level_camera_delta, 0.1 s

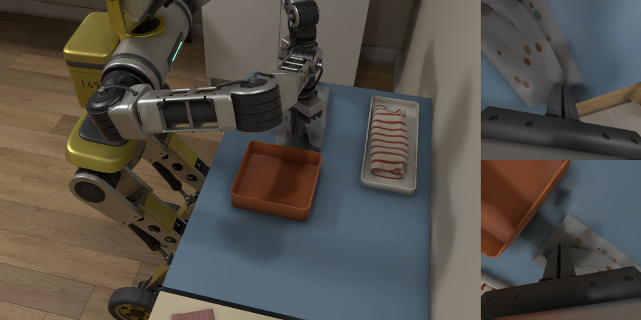R 132 898 948, 0 100 0, -63 0 77, 2. L 153 897 1149, 0 100 0, -63 0 77, 2. Base. Camera 939, -1 73 69, 100 1 0

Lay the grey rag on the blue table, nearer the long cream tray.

R494522502500500500522 L493523501500500500522 B500500500
